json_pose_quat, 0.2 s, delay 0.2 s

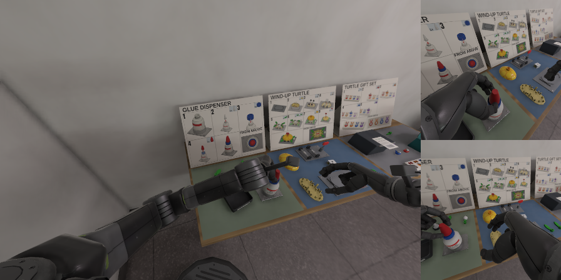R 438 -306 154, 7 56 -83, 99 -13 0, 52, tips 15 13 125, 24 80 126, 7 80 125, -10 40 66, -21 39 60. L 453 -146 119, 9 -58 -81, -99 -15 0, 25, tips 15 -29 123, 23 -69 124, 6 -68 124, -10 -40 65, -21 -39 59. Base. Camera 107 16 581, 72 17 -67, 22 -98 -2
{"right": {"position": [0.438, -0.306, 0.154], "rotation": [0.195, -0.718, -0.631, -0.220], "gripper": 0.052, "thumb": [0.015, 0.013, 0.125], "index": [0.024, 0.080, 0.126], "middle": [0.007, 0.080, 0.125], "ring": [-0.010, 0.040, 0.066], "little": [-0.021, 0.039, 0.060]}, "left": {"position": [0.453, -0.146, 0.119], "rotation": [0.200, 0.721, -0.621, 0.232], "gripper": 0.025, "thumb": [0.015, -0.029, 0.123], "index": [0.023, -0.069, 0.124], "middle": [0.006, -0.068, 0.124], "ring": [-0.010, -0.040, 0.065], "little": [-0.021, -0.039, 0.059]}, "base": [0.000, 0.000, 0.000]}

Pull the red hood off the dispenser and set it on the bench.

{"left": {"position": [0.454, -0.150, 0.114], "rotation": [0.200, 0.722, -0.621, 0.233], "gripper": 0.036, "thumb": [0.015, -0.020, 0.125], "index": [0.024, -0.070, 0.125], "middle": [0.006, -0.072, 0.126], "ring": [-0.010, -0.040, 0.066]}}
